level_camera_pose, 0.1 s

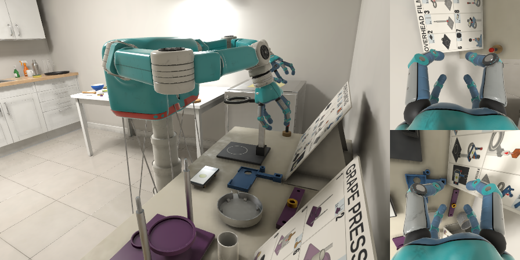R 245 245 720, 35 94 -6, 37 -20 -91, 57, tips 0 -35 123, 35 0 123, 0 35 123, -35 0 123. L 404 168 1114, 41 59 -69, -89 43 -15, 56, tips 0 34 123, 35 0 123, 0 -35 123, -35 0 123. Base. Camera 441, -2 34 94, 100 6 0
R561561430535594494537480409057t500500500i500500500m500500500r500500500 L601542529541559431411543485056t500500500i500500500m500500500r500500500 B500500500

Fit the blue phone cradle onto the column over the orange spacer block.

R560575428521598495534488407057r499500500 Lt500499500
